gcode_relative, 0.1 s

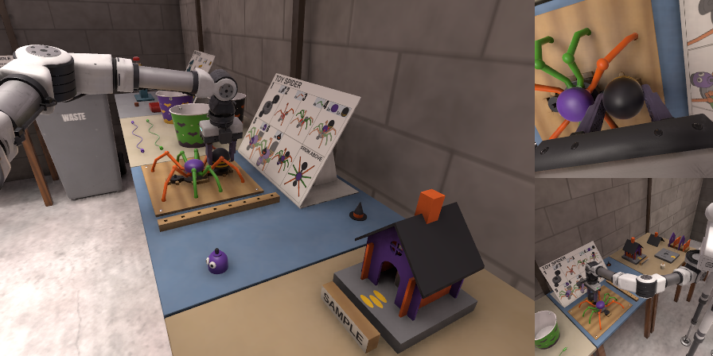R 796 265 56, 6 20 -98, 96 -30 0, 56. Base. Camera 315 -437 414, 62 64 -45, 72 -69 1

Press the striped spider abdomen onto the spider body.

G91 G1 X0.0 Y-0.5 Z-2.7 A0.0 B0.0 C0.0 S46.0
